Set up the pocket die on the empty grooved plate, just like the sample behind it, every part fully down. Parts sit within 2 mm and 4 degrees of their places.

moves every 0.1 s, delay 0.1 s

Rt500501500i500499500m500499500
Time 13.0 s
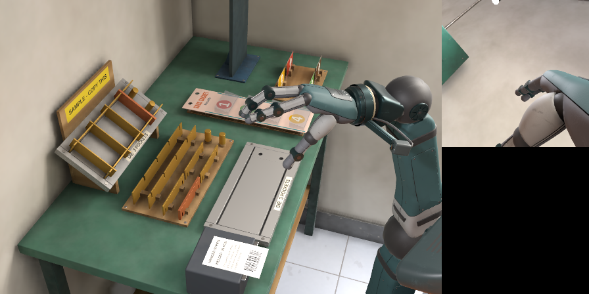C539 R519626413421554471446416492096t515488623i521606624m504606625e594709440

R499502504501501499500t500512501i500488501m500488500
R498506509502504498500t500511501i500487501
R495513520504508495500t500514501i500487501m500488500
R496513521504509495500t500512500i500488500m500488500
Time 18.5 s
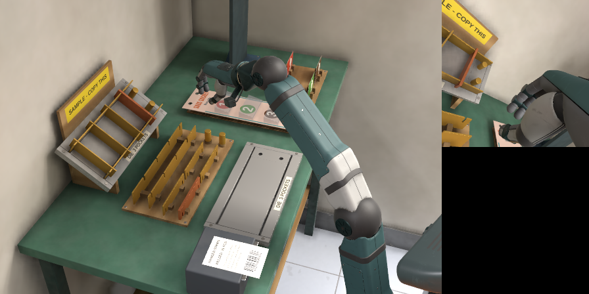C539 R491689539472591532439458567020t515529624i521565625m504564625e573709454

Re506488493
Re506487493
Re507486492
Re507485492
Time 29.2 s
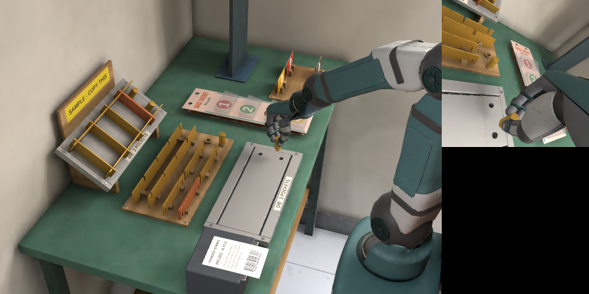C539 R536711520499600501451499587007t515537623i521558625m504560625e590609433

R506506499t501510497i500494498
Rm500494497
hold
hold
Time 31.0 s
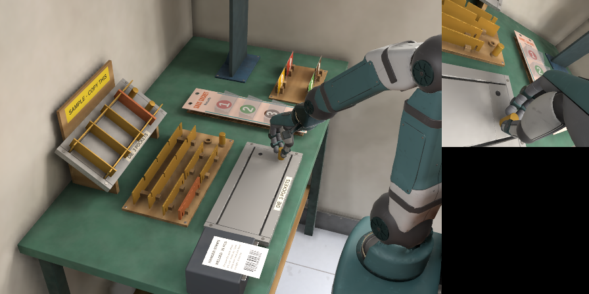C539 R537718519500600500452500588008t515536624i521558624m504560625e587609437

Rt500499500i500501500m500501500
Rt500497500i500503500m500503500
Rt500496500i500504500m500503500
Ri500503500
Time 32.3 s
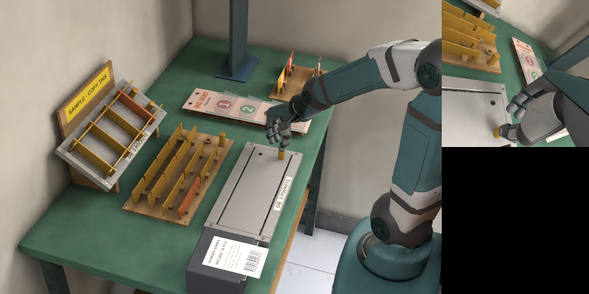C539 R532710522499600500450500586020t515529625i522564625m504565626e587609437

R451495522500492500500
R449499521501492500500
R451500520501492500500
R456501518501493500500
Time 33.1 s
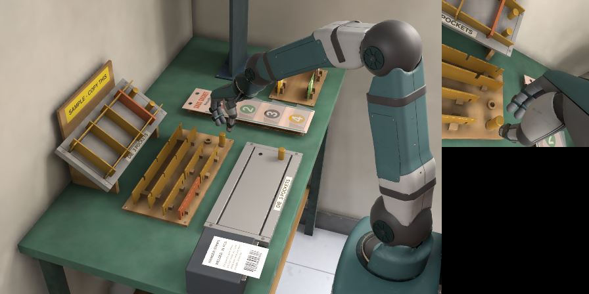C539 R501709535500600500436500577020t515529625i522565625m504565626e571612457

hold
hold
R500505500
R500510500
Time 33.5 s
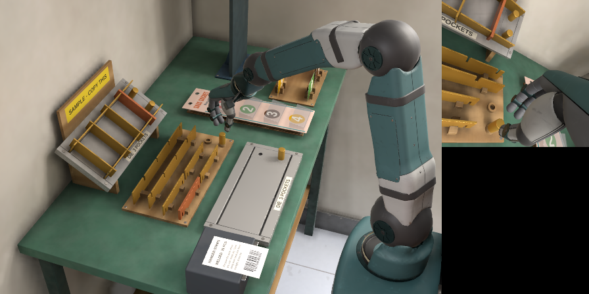C539 R501709535500600500436500577020t515529625i522565625m504565626e571613457

R500517500
R500520500
R499516500
R500509500
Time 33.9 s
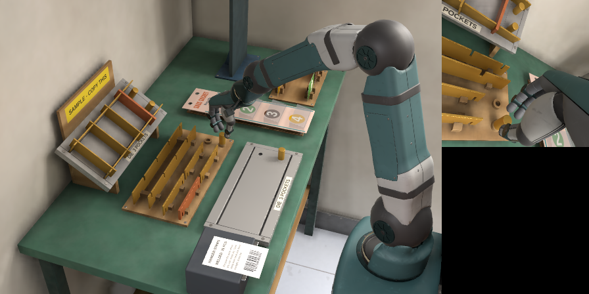C539 R500715535500600500436500577020t515529625i522565625m504565626e569614459

R500504500
R500502500
hold
hold
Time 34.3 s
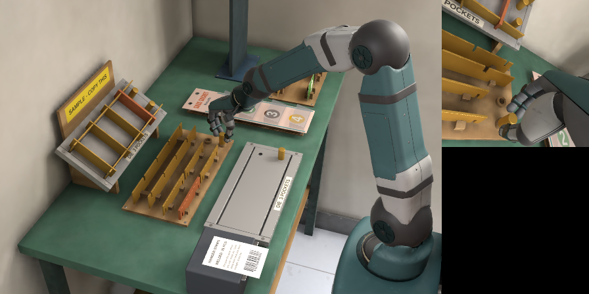C539 R500718535500600500436500577020t515529625i522565625m504565626e568614460

Rt500506500i500495500m500494500
hold
Rm500494499
Rt500504499m500499499
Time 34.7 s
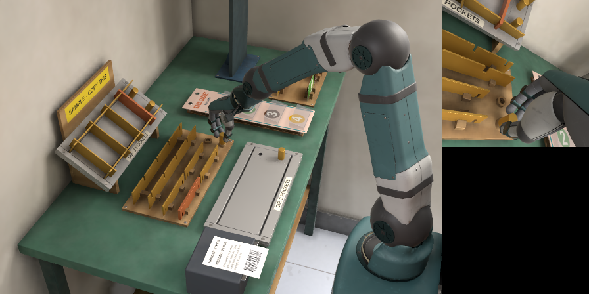C539 R500718535500600500436500577012t515534625i522561625m504560626e568614460

Rt501509497i499496499m500498499
Rt501514495i499493497m500496498
R500499500t501512496
R500497500t500510497m501495498
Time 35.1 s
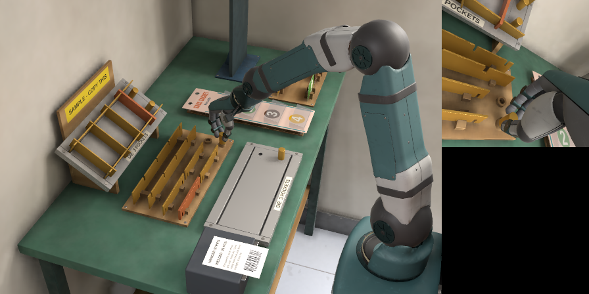C539 R500718535500600500436500577009t516537624i521561625m503560625e568614460

R501495500t500509497
R502490499t500510497i499492498m501495498
R506485497500501500500
R517484492500502500500
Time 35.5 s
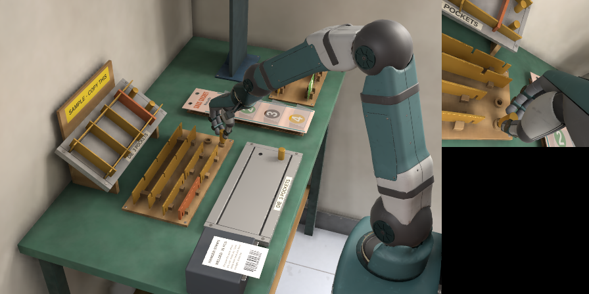C539 R501715535500600500436500577009t515536624i521560625m504560625e569614459

R528487487500503500500t501512496m500494498
R537493482500504500500t501513495i500492497
R540498480499505500500t501514495i500491497
R537502483499505500500t501513496i500492497
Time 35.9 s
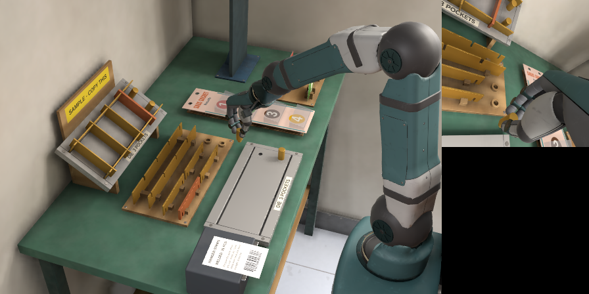C539 R516711528499600500441499581009t515536624i521560625m504560625e580610447

R530505487500504499500t500512496
R520506492
R511504496500501499500t500508498i499496499m500496499
hold
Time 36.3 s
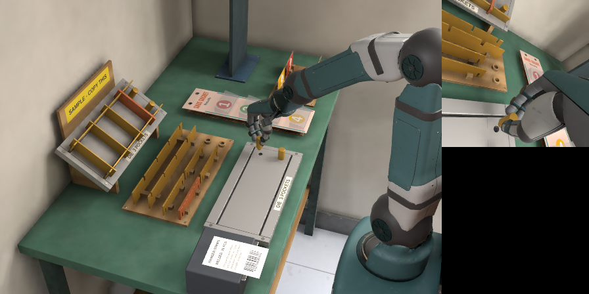C539 R524712524500600500444500583009t515536624i522559625m504560625e584609442

hold
hold
R500503501t500506498i500496499m501497498
R499506501
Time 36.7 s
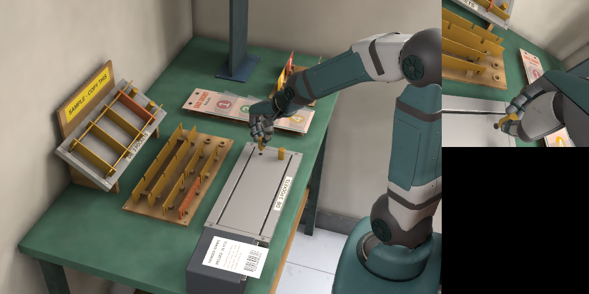C539 R525713524500600500444500583009t515536625i521560625m503560626e584609442

R499507501t500505499i500497499
R499507501m500497499
R500507501t500507498i500496499
R500507500
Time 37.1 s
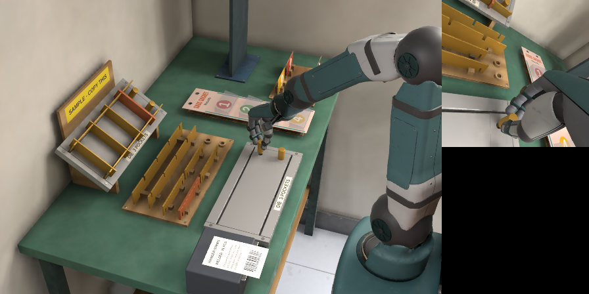C539 R524716524500600500444500583010t515535625i521560625m504560625e583609444

R500506499i500497499
R500507499
R500505500t500507498i499497499m500496499
Rt501509497i499496498
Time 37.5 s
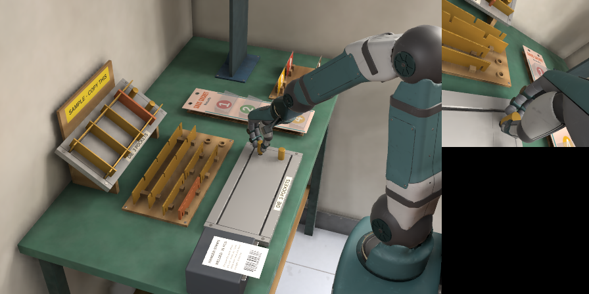C539 R524718524500600500444500583009t515536624i522559625m504560625e582609446

Rt501510497i499495498m501495498
hold
Rt501511496i500494498
R500500500t500512496
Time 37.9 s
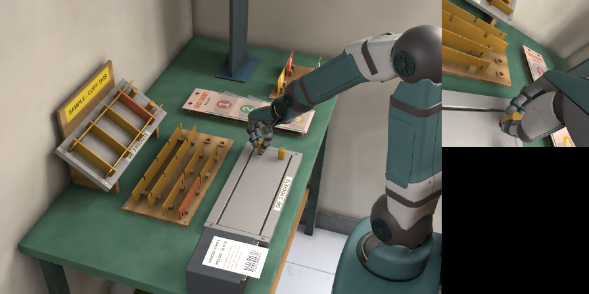C539 R524718524500600500444500583009t515536624i521559625m504560625e582609446

R500499500t500513496i499493498m500494498
R500497499t500514496
R500496499t500509497i499495499m500495498
R500497500i500496499
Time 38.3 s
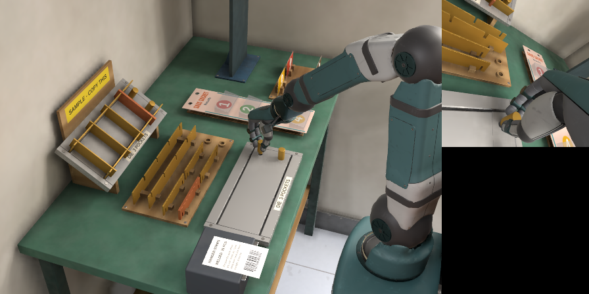C539 R525717524500600500444500583008t515536624i521559625m504560626e582609445

Rt500507498m501496498
Rt500506498i500497499
hold
hold
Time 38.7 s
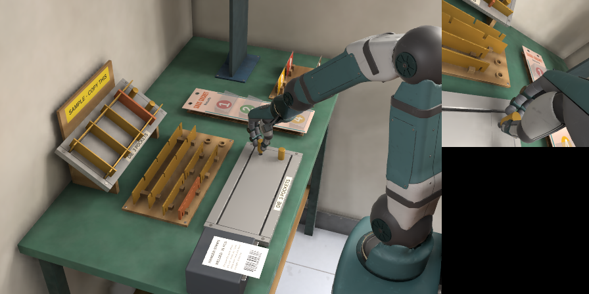C539 R524717524500600500444500583009t515535624i522559625m504560626e582609445

R500500499
R499501499t500508498m500495498
R499502499
R500504499
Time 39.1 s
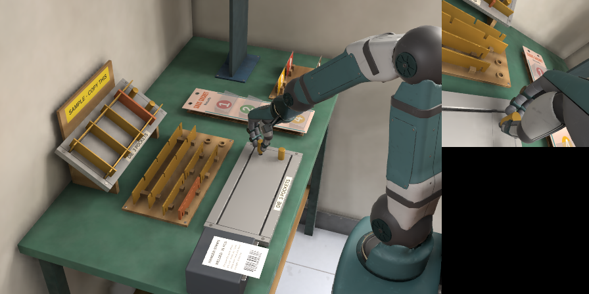C539 R524717524500600500444500583009t515535624i522559625m504560626e582609445

R500505500
R500506500
R500505500
R500504500
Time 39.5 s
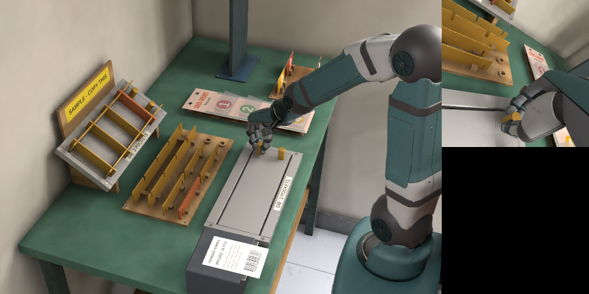C539 R524719524500600500444500583009t515536624i522559625m504560626e581609446

R500502500t500506498
hold
Rt501507498
Rt501509497i499496499
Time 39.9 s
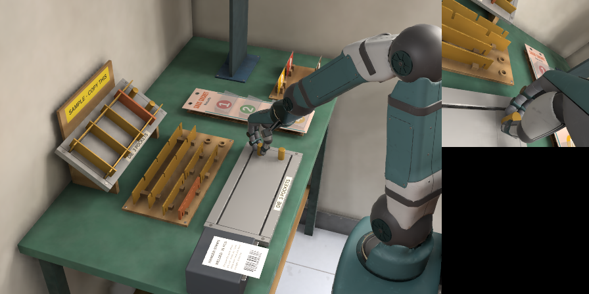C539 R524720524500600500444500583009t515535624i522559625m504560625e581609447

Rt508491500i500508500m500507500
Rt512485499m500509499
Rt512484499i499508499
Rt511489499i500507500m500506500
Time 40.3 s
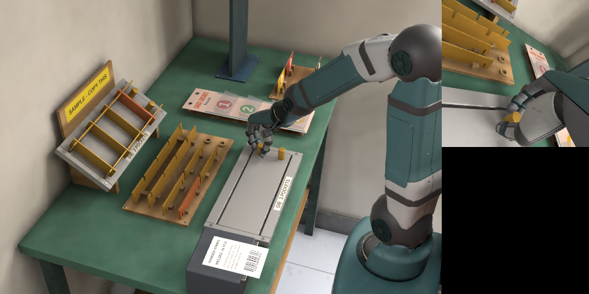C539 R524720524500600500444500583028t525524624i521566625m504567625e581610447

Rt510498500i500503501m500501501
Rt510503500i500500501m500499501
Rt509504499
Rt508503499i500498500
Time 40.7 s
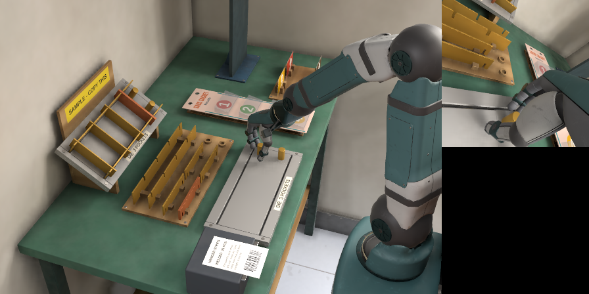C539 R524720524500600500444500583031t537523623i521568625m504568626e581610447

Rt508502499m500499500
Rt508501499
Rt508501498
Rt508500498
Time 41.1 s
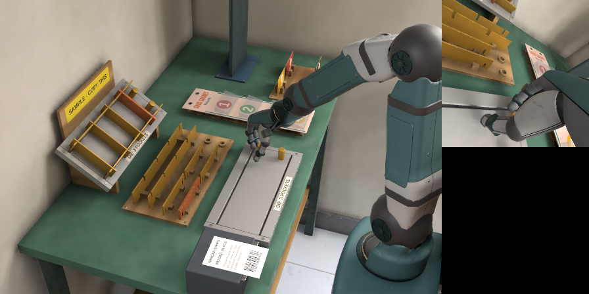C539 R524720524500600500444500583028t547524622i521567625m504567626e581610447

Rt508500497
R500499500t508500497
R500494500
R498487500499501501500
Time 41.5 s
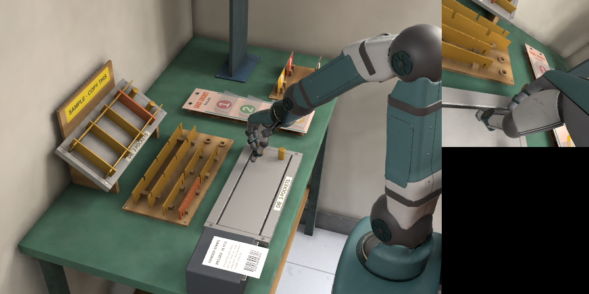C539 R524719524500600500444500583028t556524618i521567625m504567626e581609446

R491475498497502502500
R481466496494503502500
R469470494486509504500
R458481492479517504500
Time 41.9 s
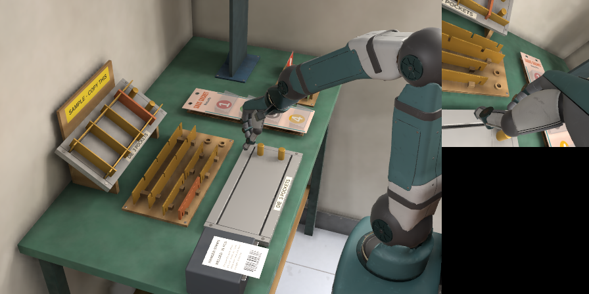C539 R517707522496599490450507586028t557524618i521567625m504567625e583609443

R451491491475523502500
R448496488474527500500
R447498487475530497500
R446498487477531493500
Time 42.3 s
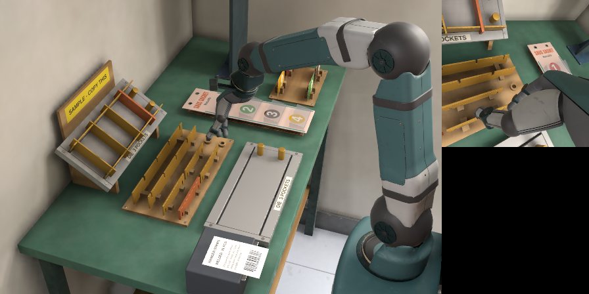C539 R498704517487591461479536591028t557524618i521567625m504567625e574611452

R446497488479532490500
R446498489483532488500
R449504490488528488500
R454510491492522489500
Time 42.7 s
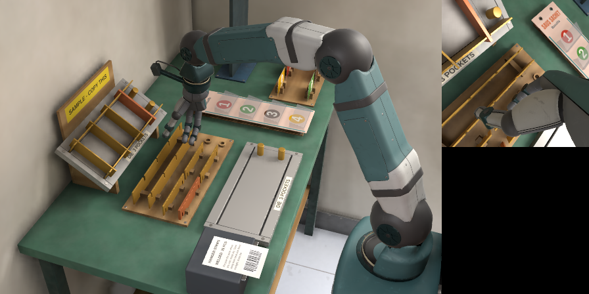C539 R473704511477580444531560574028t557524618i521567625m504567625e549624466

R468511494496513493500
R482510497498506497500
R493505499
R498502500500500500500
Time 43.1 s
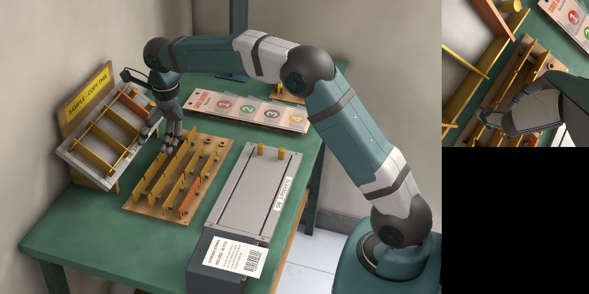C539 R463708509476579444544560566028t557524618i521567625m504567625e540631469

hold
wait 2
Rt498508501i500493500m500494500
Rt495522498i500489499m500485493
Rt494526494i500488498m501485493
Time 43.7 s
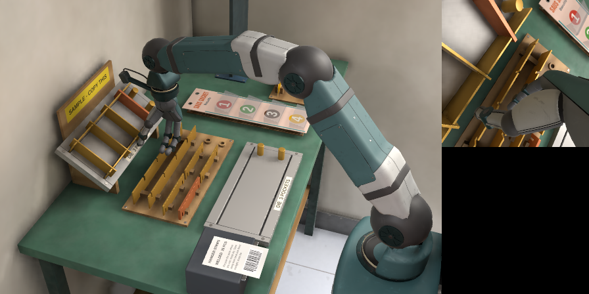C539 R463708509476579444544560567022t557528619i521564626m504565626e539631469

Rt494527492i500487496m501485492
Rt495520492i499489496m501486490
Rm500488491
hold
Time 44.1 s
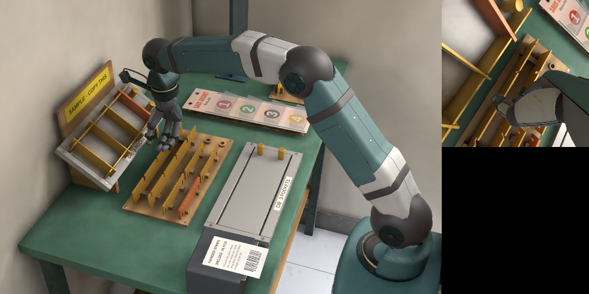C539 R463708509476579444544560567000t550555612i521551622m505547616e539631469

Ri500499500
hold
hold
R500508501t500500501
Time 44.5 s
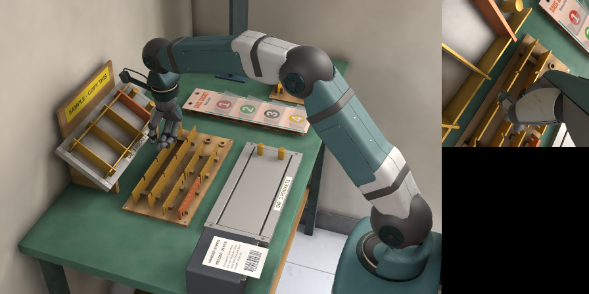C539 R463708509476579444544560567000t549561609i520547621m505540610e539631469

R500517501
R500523501
R500523501
R499518501
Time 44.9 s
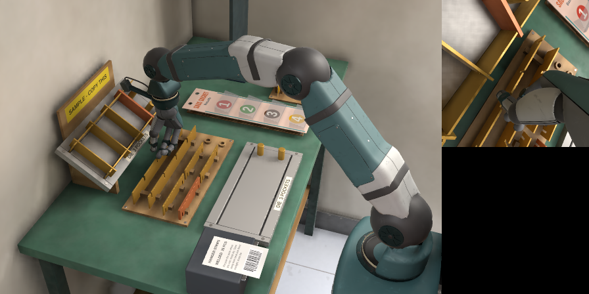C539 R463715509476579444544560567000t549561610i520547621m505540610e538632470

R498511501
hold
hold
hold
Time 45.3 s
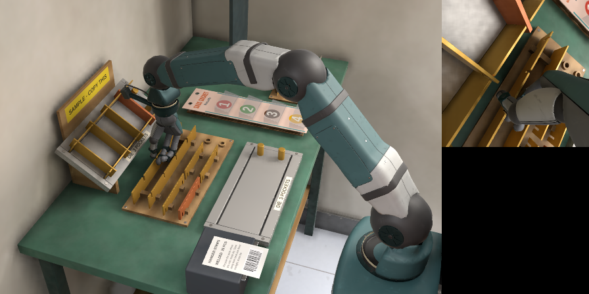C539 R462719510476579444544560567000t549561610i520547621m505540610e537634471

Rt491499503
hold
Rt491500502
Rt492500501
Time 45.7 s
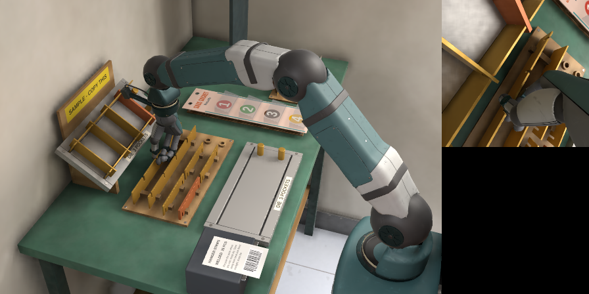C539 R463719510476579444544560567000t540560613i520547621m505540610e537634471

Rt491499502
Rt491498503
Rt491499503i501500500
Rt491499503
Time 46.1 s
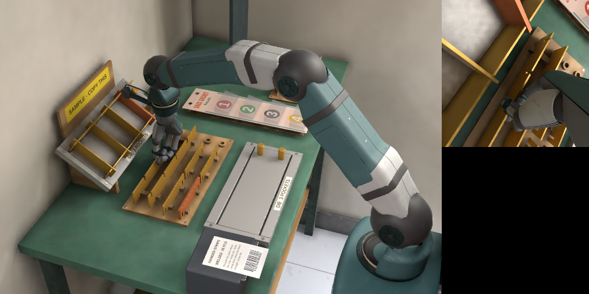C539 R463719510476579444544560567000t537560614i521548621m505540610e537634471

hold
Rt491498503
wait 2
R500498500
R500495500
R500485500
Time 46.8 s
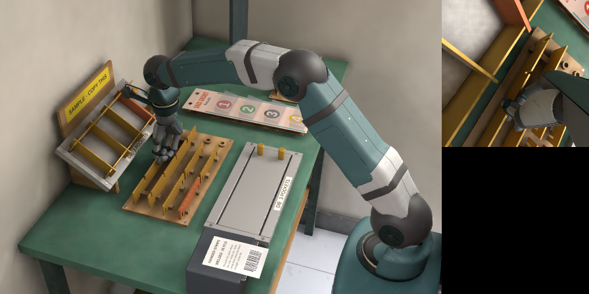C539 R463718510476579444544560567000t537559615i521548622m505540610e537634471

R502475499
R511469497
R522470493
R538479486
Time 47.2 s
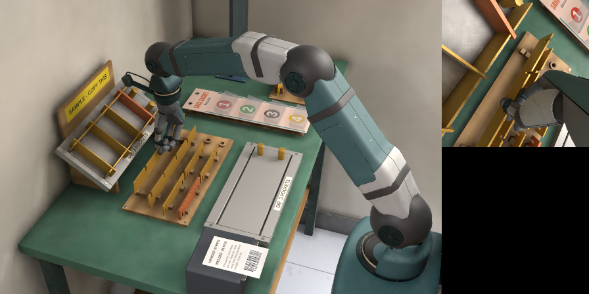C539 R466708509476579444544560567000t537559615i521548622m505540610e540631469

R548489482500499500500
R550495483499494501500
R544498485499488501500
R533500490499479502500
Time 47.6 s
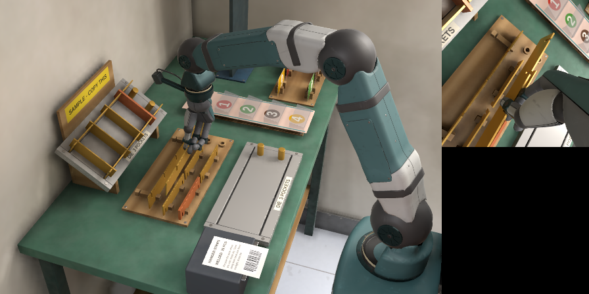C539 R487704501480579442537561570000t537559615i521548622m505540610e558617459

R524500494499472502500
R519500498499468503500
R518500498499467503500
R517499498500466503500
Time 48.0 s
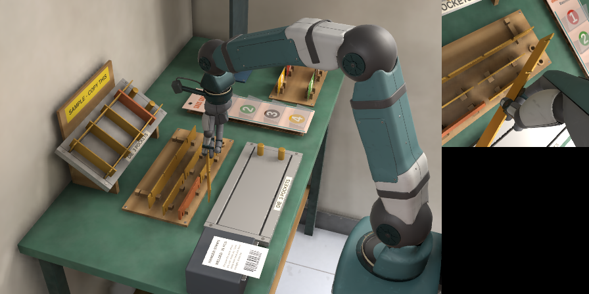C539 R496704500501578437506563578000t537559615i521548622m505540610e562615457

R517499498500466502500
R517499499500467502500
R517500499501467502500
R516500498501467502500
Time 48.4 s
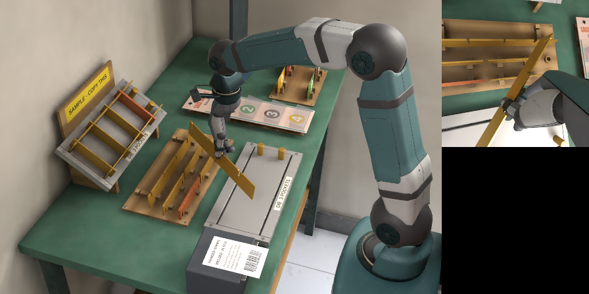C539 R506705499531578446462562569000t537559615i521548622m505540610e567613455

R515499498501466502500
R514499498501466502500
R514499498501467502500
R514499498502467501500
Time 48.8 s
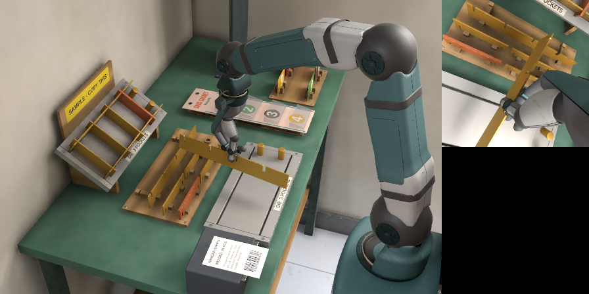C539 R512705499549580465435560547000t537559615i521548622m505540610e569612453

R513499497502467501500
R513499496502467501500
R512499496502467501500
R512499496502467501500
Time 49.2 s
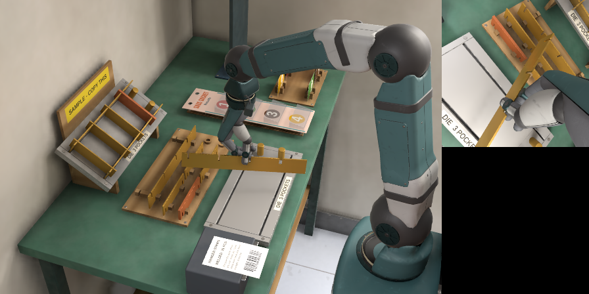C539 R518705499557582494419558512000t537559615i521548622m505540610e573611450

R512499495502467500500
R512499494502466500500
R511499494503466500500
R511499493503467500500
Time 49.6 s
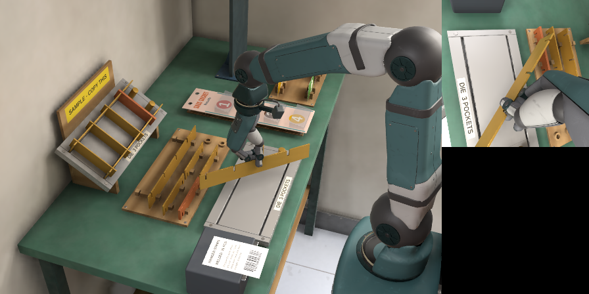C539 R523705498552582525423558474000t537559615i521548622m505540610e578610445

R512499492503467500500
R515501491503468500500
R516504491503470499500
R513511492502477499500
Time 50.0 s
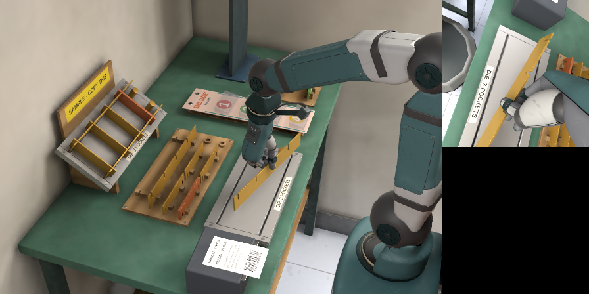C539 R528705496534580550442560444000t537559615i521548622m505540610e586609438

R509517495501485499500
R505516497500493500500
R501511498500498500500
R499505499
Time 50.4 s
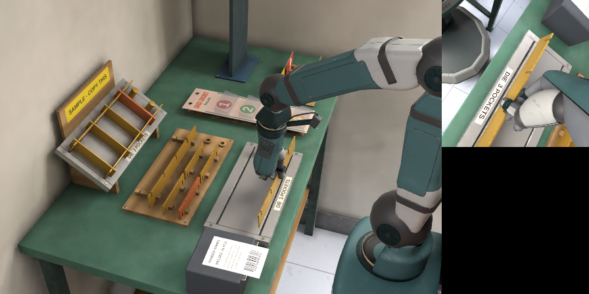C539 R531712494524578557455561435000t537559615i521548622m505540610e588609436

hold
hold
hold
R500501500500499500500
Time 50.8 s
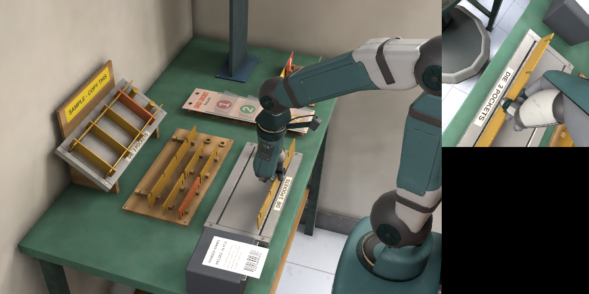C539 R531712494524578557455561435000t537559615i521548622m505540610e588609437

R500503500499498499500
R500506500499498499500
R499507501499498499500
R500507500
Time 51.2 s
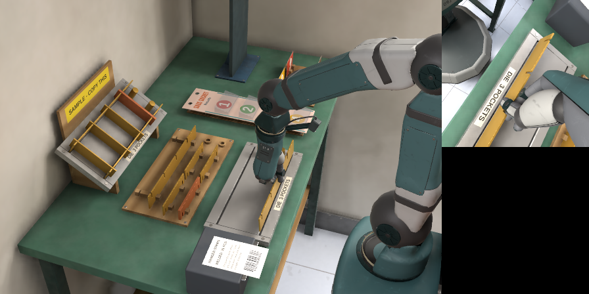C539 R531714494523579557457561434000t537559615i521548622m505540610e587609438

R500506500
R500506500
R499506500
R500505499
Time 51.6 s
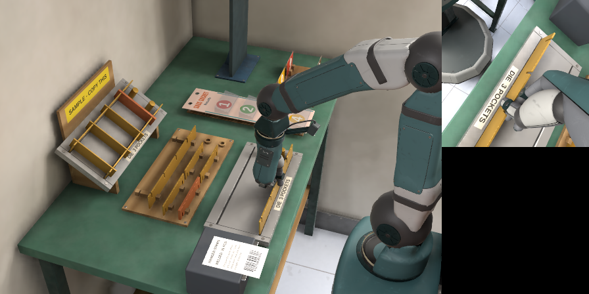C539 R531717495523579557458561433000t537559615i521548622m505540610e585609439

R500503500
R500501500
hold
hold
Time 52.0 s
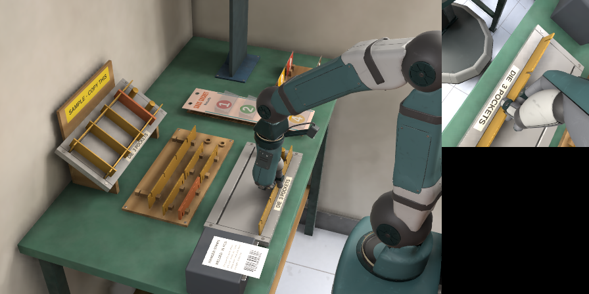C539 R531719495524579557458561433000t537559615i521548622m505540610e584609440

Rt499497501i500499500
hold
hold
Rt499498501
hold
